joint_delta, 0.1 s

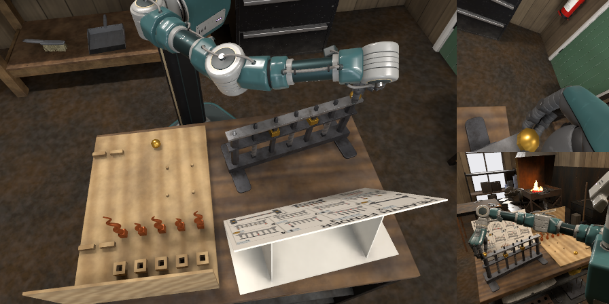R joints 94 6 -70 40 111 -92 -66, 634 62 194, 0 -1 -100, -24 97 -1, 21, tips 13 28 124, 24 64 126, 6 63 126, -10 41 60, -21 40 55. Torso joints 562. Base. Camera 799 -569 823, -39 36 -85, 72 70 -4

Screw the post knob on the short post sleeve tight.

R496560470617492594651485t505518495i498490497m499492496r500500498l500500498 T501 B500500500
